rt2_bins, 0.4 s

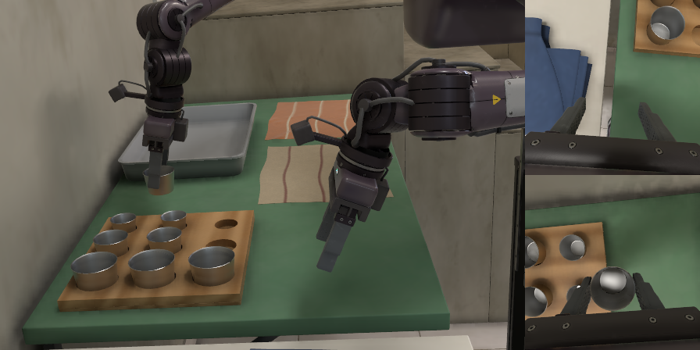R 586 -90 95, 22 0 -98, 0 -100 0, 57. L 279 264 113, 39 0 -92, 0 -100 0, 75. Base. Camera 272 1133 556, 9 -93 -36, -99 -7 -8

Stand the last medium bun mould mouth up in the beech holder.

0 86 178 128 129 127 130 129 128 128 128 128 128 128 81 128 128 128
